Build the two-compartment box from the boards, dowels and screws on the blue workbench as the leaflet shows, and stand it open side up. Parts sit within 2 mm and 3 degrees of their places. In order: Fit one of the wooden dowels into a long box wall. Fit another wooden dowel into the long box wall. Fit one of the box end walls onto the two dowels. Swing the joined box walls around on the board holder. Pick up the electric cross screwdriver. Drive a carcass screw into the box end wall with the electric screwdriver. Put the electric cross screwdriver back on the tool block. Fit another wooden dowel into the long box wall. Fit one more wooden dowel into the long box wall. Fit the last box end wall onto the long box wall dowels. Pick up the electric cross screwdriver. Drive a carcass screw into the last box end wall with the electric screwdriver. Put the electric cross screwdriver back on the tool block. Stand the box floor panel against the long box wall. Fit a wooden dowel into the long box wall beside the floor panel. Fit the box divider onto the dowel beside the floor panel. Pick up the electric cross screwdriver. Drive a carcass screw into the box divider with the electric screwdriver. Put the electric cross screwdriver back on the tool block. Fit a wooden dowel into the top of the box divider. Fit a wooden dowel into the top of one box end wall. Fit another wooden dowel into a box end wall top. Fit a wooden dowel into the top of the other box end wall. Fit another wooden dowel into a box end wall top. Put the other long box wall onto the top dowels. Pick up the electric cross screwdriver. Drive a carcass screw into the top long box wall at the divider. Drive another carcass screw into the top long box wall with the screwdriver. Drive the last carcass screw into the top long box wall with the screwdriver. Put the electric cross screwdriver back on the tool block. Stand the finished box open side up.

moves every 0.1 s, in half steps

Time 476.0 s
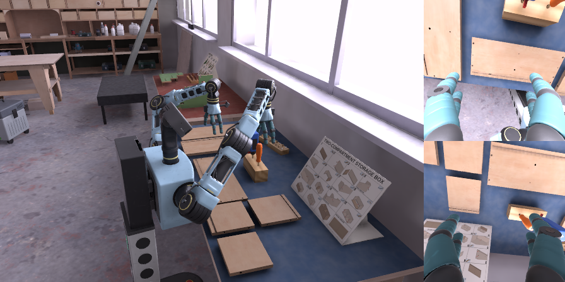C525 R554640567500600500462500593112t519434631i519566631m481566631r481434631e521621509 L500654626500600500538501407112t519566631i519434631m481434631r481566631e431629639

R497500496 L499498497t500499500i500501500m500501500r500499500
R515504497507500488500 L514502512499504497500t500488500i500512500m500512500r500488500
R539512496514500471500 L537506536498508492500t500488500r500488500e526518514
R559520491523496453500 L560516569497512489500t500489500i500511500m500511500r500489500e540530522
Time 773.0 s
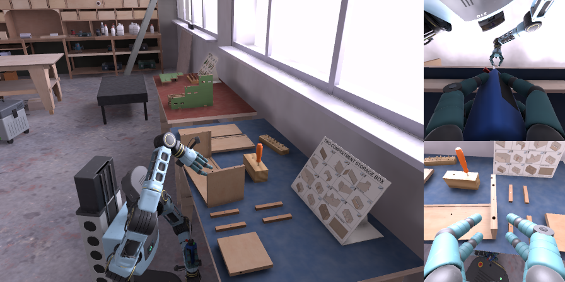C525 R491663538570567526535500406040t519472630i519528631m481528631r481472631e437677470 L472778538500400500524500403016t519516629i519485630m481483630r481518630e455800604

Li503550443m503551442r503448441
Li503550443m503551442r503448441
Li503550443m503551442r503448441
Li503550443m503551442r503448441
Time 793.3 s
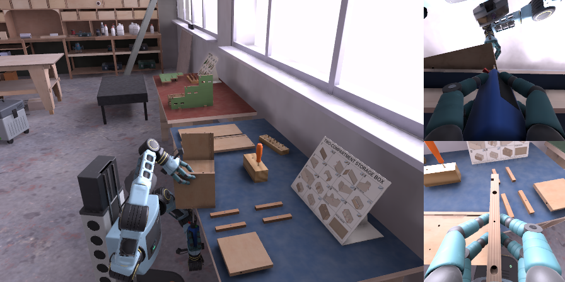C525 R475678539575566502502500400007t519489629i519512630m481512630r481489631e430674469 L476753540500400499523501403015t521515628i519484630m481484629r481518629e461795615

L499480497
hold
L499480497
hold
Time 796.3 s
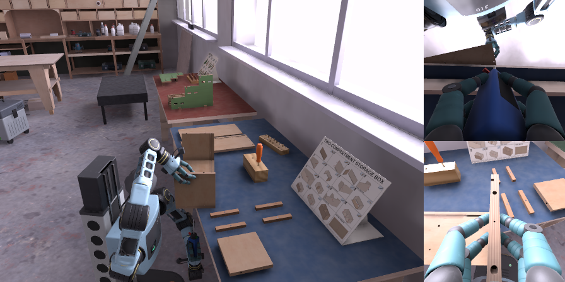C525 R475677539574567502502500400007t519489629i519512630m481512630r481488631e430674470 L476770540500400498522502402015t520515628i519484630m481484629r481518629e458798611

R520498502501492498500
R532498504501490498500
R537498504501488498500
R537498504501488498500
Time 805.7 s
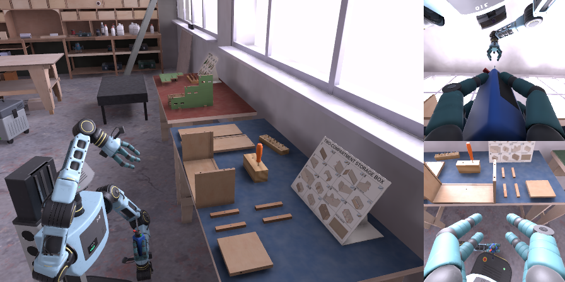C525 R421644524572567518524500403040t519472631i519528631m481528631r481472631e372660458 L414751525500400498522502402015t521515628i519484630m481484629r481518629e396783596

R496446498e501446498 L497444501e500446500
R496444498e500446500 L498444499e500446500
R496446498e501446498 L498446499e500446500
R497448501e501446498 L498446499e501446498
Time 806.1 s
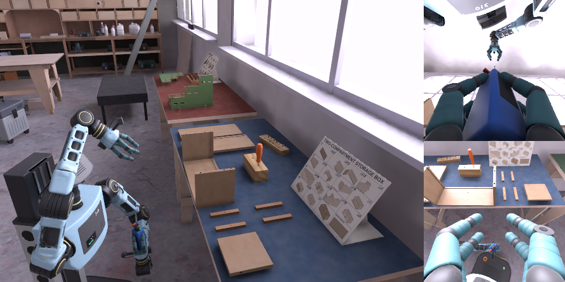C525 R421637523572567518524500403040t519472631i519528631m481528631r481472631e371651458 L414744525500400498522502402015t521515628i519484630m481484629r481518629e396774596

R497446501e501446498 L498444499e500446500
R497446501e501446498 L498444499e500446500
R498444499e502446501 L498442499e500444500
R496442498e502446501 L498440499e502444501
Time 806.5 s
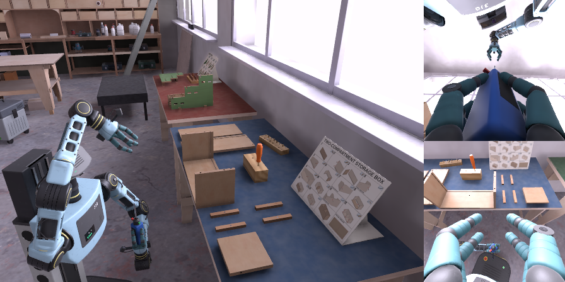C525 R421627524572567518524500403040t519472631i519528631m481528631r481472631e372642458 L414734525500400498522502402015t521515628i519484630m481484629r481518629e396765596

R496446498e501446498 L498442499e500444500
R496446498e501446498 L498444499e500444500
R498446499e501446498 L498444499e500446500
R498444499e499446502 L498442499e500446500
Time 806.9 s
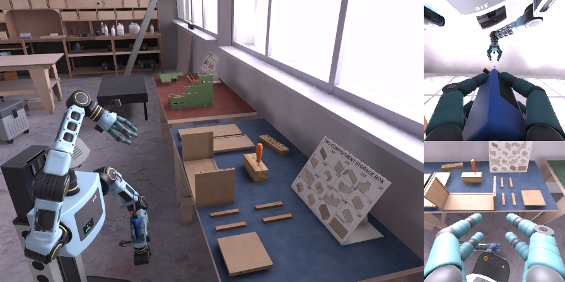C525 R421618523572567518524500403040t519472631i519528631m481528631r481472631e372633458 L414725525500400498522502402015t521515628i519484630m481484629r481518629e396756596

R497446501e500446500 L498444499e500446500
R496444500e500446500 L497444501e500446500
R496446500e501446498 L497444501e500444500
R496444498e501446498 L498442499e500444500
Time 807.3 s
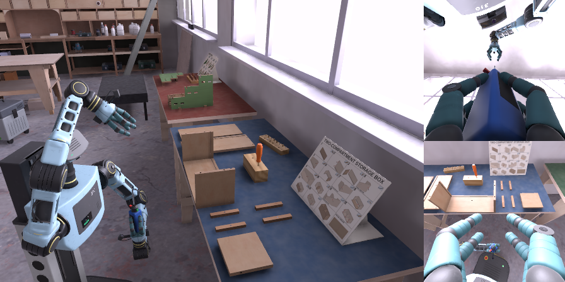C525 R420609524572567518524500403040t519472631i519528631m481528631r481472631e372624458 L414716525500400498522502402015t521515628i519484630m481484629r481518629e396747596

R498448499e502446496 L498446499e501444498
R498456499e505446491 L498454499e500446496
R498466499e506456489 L498464499e500456496
Re504472493
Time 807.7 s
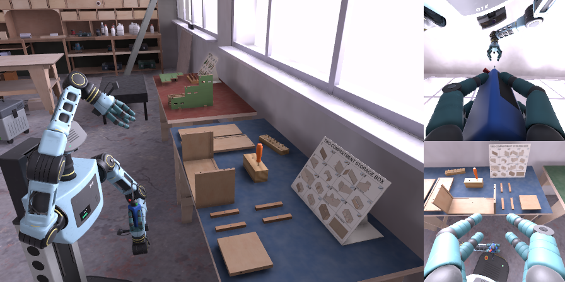C525 R421603524572567518524500403040t519472631i519528631m481528631r481472631e372615457 L414709525500400498522502402015t521515628i519484630m481484629r481518629e396739596

L498488499
hold
hold
R496496500
R496494500 L498492499
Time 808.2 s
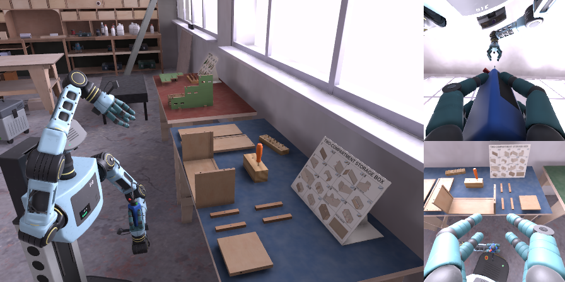C525 R421602524572567518524500403040t519472631i519528631m481528631r481472631e372614456 L414708525500400498522502402015t521515628i519484630m481484629r481518629e396737596

R496488500e500490500 L498486499e500490500
R496478498e501478498 L498476499e500478500
R498466499e501466498 L498464499e500464500
R496454498e500456500 L498452499e500454500
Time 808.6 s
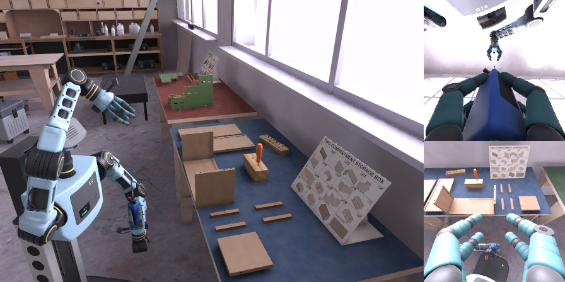C525 R421599524572567518524500403040t519472631i519528631m481528631r481472631e372611457 L414706525500400498522502402015t521515628i519484630m481484629r481518629e396735596

R498442499e500448504 L498442499e501448503
R496432500e497444510 L497432501e502442505
R497432501e497444510 L497432501e502442505
R496438500e499444506 L498434499e501444503
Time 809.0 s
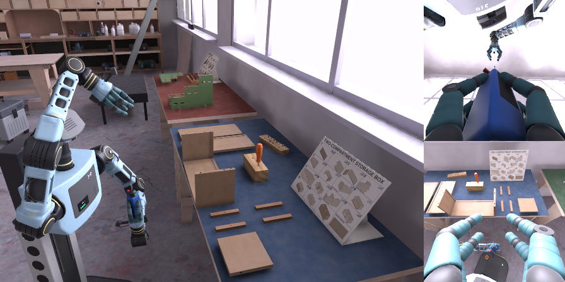C525 R421590524572568518524500403040t519472631i519528631m481528631r481472631e372602458 L414697525500400498522502402015t521515628i519484630m481484629r481518629e396726596

R498442499e501446503 L498440499e500446500
R496446498e502446496 L498444499e500446500
R496446498e501446498 L498444499e500444500
R496444500e500446500 L498442499e502444501
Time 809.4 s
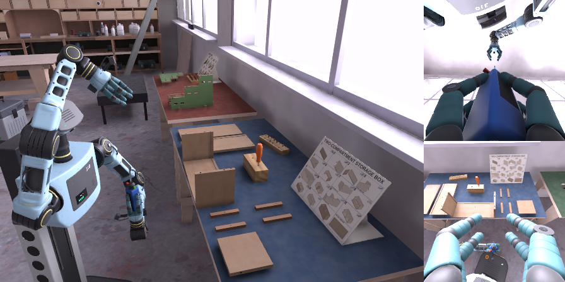C525 R421580524572567518524500403040t519472631i519528631m481528631r481472631e372594458 L414687525500400498522502402015t521515628i519484630m481484629r481518629e396717596

R496444500e500446500 L498442499e502444501
R497446501e501446498 L497444501e500446500
R498446499e501446498 L497444501e500444500
R498446499e502446496 L498444499e500446500
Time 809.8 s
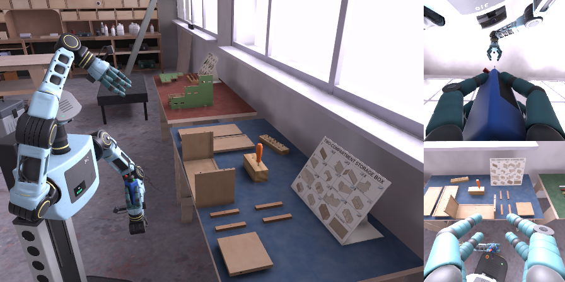C525 R421571524572567518524500403040t519472631i519528631m481528631r481472631e372585458 L414678525500400498522502402015t521515628i519484630m481484629r481518629e396708596

R496444498e500446500 L498442499e500444500
R496442498e502446501 L496440498e500444500
R496442498e500444500 L496440498e500444500
R496442500e500444500 L496442498e500444500
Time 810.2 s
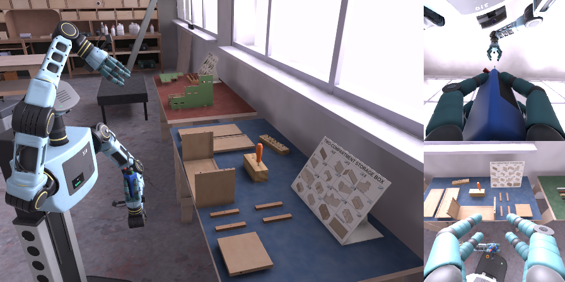C525 R421563524572567518524500403040t519472631i519528631m481528631r481472631e372576458 L414670525500400498522502402015t521515628i519484630m481484629r481518629e396699596

R496444500e501444498 L498444499e500444500
R496444498e501444498 L498442499e502444501
R496444498e501446498 L498442499e502444501
R496446498e501446498 L498444499e502444501
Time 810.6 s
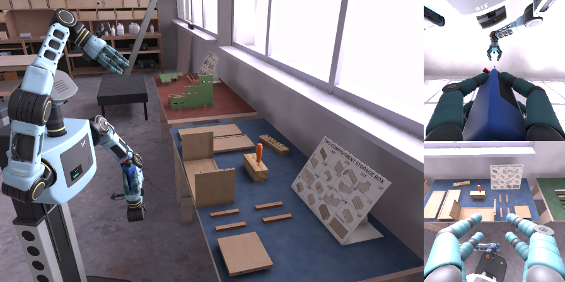C525 R421552524572567518524500403040t519472631i519528631m481528631r481472631e372566458 L414659525500400498522502402015t521515628i519484630m481484629r481518629e396690596

R496446500e502446501 L497444501e500446500
R496446500e503446499 L497444501e500446500
R497450501e502446496 L497448501e498446499
R498458499e504448489 L498456499e500448496
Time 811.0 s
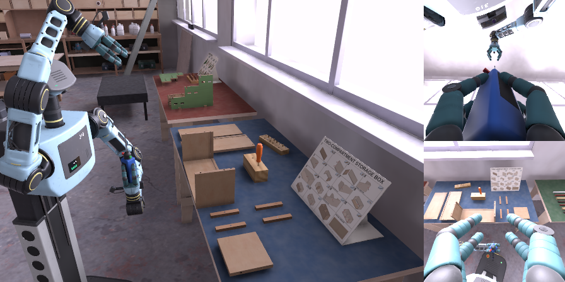C525 R421544524572567518524500403040t519472631i519528631m481528631r481472631e372558458 L414651525500400498522502402015t521515628i519484630m481484629r481518629e396681596

R496470498e503460490 L496468498e500462496
R496482498e504478493 L496480498
hold
hold
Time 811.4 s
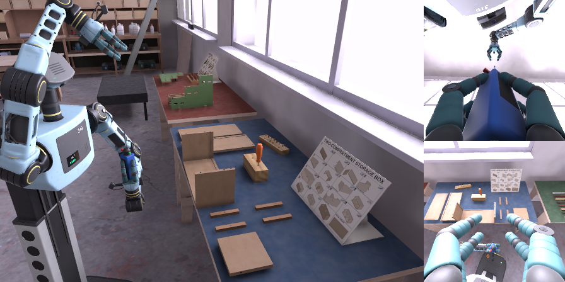C525 R421540524572567518524500403040t519472631i519528631m481528631r481472631e372552456 L414647525500400498522502402015t521515628i519484630m481484629r481518629e396676596

hold
R496522475505514503500 L518498521523500496500
R494546449511528508500 L537502545545500493500
R492576418517544514500 L556506565563500489500
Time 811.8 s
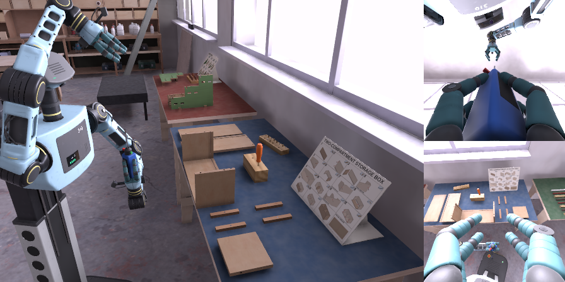C525 R420543521572568516518503402040t519472631i519528631m481528631r481472631e373553453 L416647527499401488522511403015t521515628i519484630m481484629r481518629e397673602

R493596400520554518500 L563506573570500488500
R492606389523562520500 L564506576573500487500
R492610382523566521500e493528405 L562504575575500488500
R490612381524566522500e488532409 L562504575575500488500
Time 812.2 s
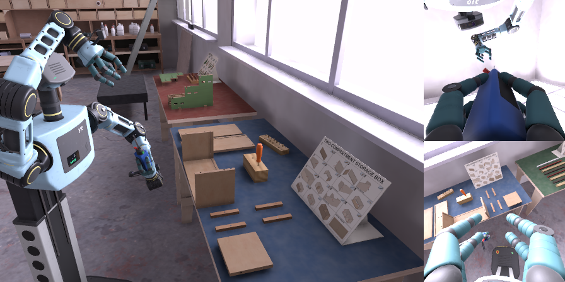C525 R420560504568573502486516402040t519472631i519528631m481528631r481472631e373556436 L427649539492414450523547415015t521515628i519484630m481484629r481518629e397657622

R490612381524566522500e487536411 L562502575573500487500
R490612381524566522500e488542414 L565502574573500487500
R492612382524566522500e487548415 L565502574573500487500
R493612380524566522500e483554418 L565500572573500487500
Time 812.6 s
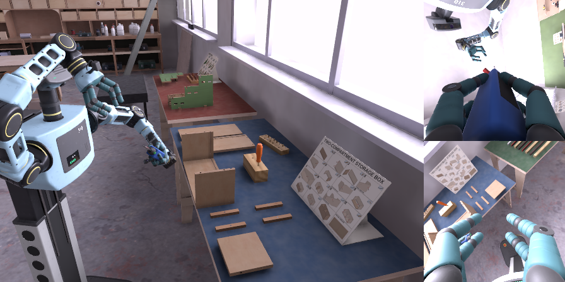C525 R419576487559580491454525415040t519472631i519528631m481528631r481472631e370563421 L436651549487439422527573438015t521515628i519484630m481484629r481518629e394640634

R493612380524566522500 L564500571573498487500
R493612380524566522500 L562498570574498486500
R493612380523566521500 L562500570576498487500
R493612380523566521500 L564500571575500488500
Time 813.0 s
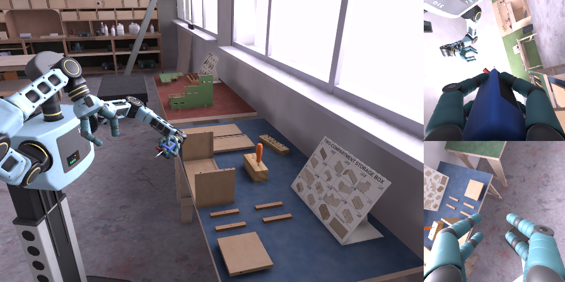C525 R418597465543589484421528445040t519472631i519528631m481528631r481472631e367574407 L448653562483482403535591478015t521515628i519484630m481484629r481518629e392629638

R493612380523566521500 L565500569575500488500
R493612380524566522500 L563500568573500487500
R493612380525566521500 L562500566574498486500
R491612379523566520500 L562500566576498487500
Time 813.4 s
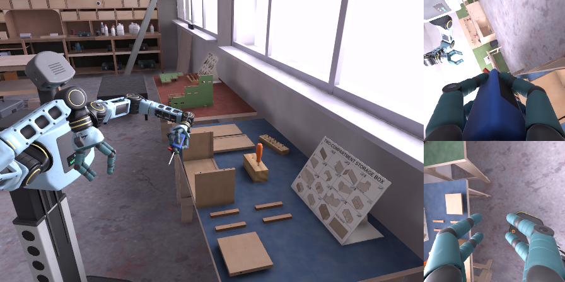C525 R417616446526595484404523482040t519472631i519528631m481528631r481472631e361591396 L459655573483525405541590516015t521515628i519484630m481484629r481518629e393625638

R491612379523566520500 L561500563576498487500
R493612380523566521500 L563500564576500487500
R493610383521564520500 L561502563576500487500
R493602391520558518500 L562502561576500487500
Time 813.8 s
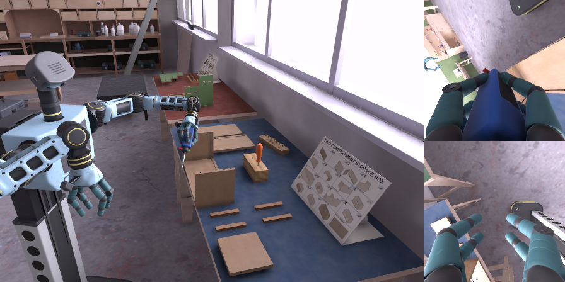C525 R416635427510599491403511520040t519472631i519528631m481528631r481472631e352607390 L470656585487563424547572551015t521515628i519484630m481484629r481518629e400623635

R494588403516550516500 L562504561577500488500e555476466
R494568424512540511500 L561504560577500488500e557474463
R495548443509530509500 L561504560577500488500e555470462
R496528466504518505500 L561504560576502487500
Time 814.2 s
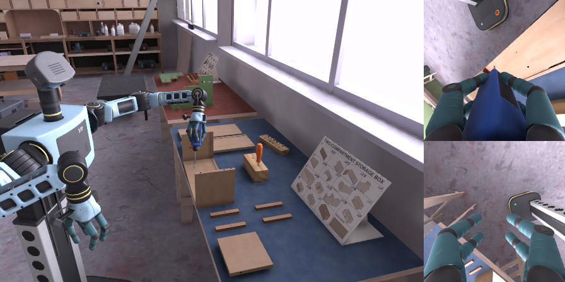C525 R415648414501600499410501544040t519472631i519528631m481528631r481472631e345615390 L480658596493590457551541576015t521515628i519484630m481484629r481518629e408619629

L559504559573502487500
L550506550566502488500
R498500499 L540504540555502491500
L523502524535502494500
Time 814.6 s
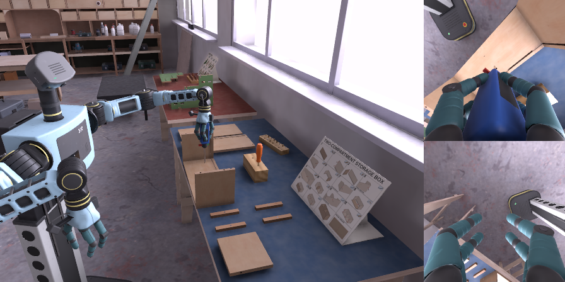C525 R415649412500600500412500548040t519472631i519528631m481528631r481472631e345616390 L490659606499600492553507585015t521515628i519484630m481484629r481518629e415616623

L510500510520502497500
hold
hold
hold
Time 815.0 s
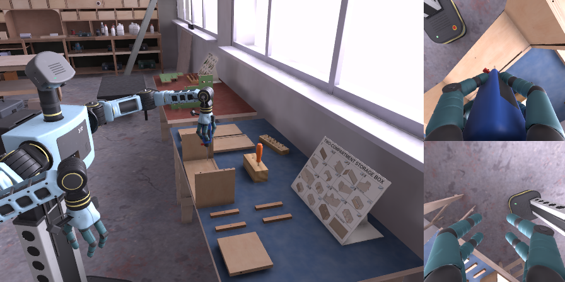C525 R415649412500600500412500548040t519472631i519528631m481528631r481472631e345616390 L492660608500600501553499585015t521515628i519484630m481484629r481518629e416615622

hold
hold
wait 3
B502501500
L496496500 B509504500
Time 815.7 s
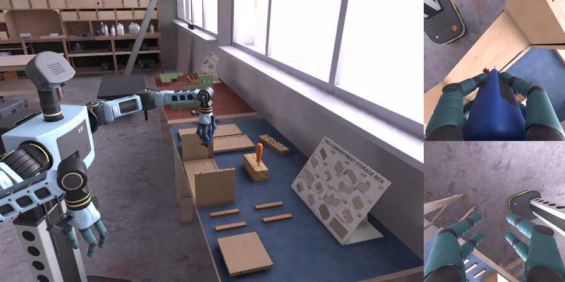C525 R415649412500600500412500548040t519472631i519528631m481528631r481472631e345616390 L492660608500600501553499585015t521515628i519484630m481484629r481518629e417615622

B519508500
B529512500
B537515500
B544518500
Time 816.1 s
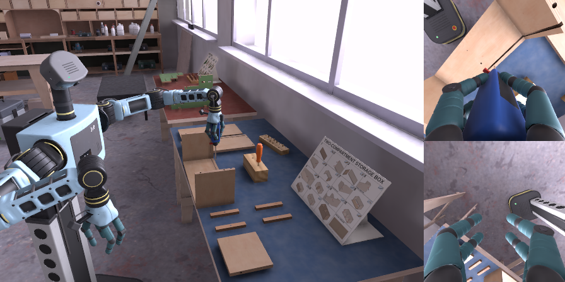C525 R429649415500600500412500548040t519472631i519528631m481528631r481472631e357616393 L505660611500600501553499585015t521515628i519484630m481484629r481518629e428616625

B550520501
B553522501
B555523500
B555522500
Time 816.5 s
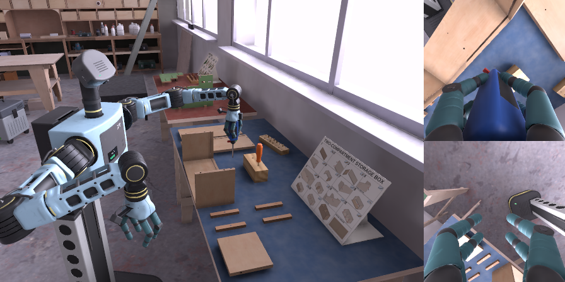C525 R452649421500600500412500548040t519472631i519528631m481528631r481472631e379616399 L529660617500600501553499585015t521515628i519484630m481484629r481518629e451616631

B552521500
B547520500
B542518500
B534514501
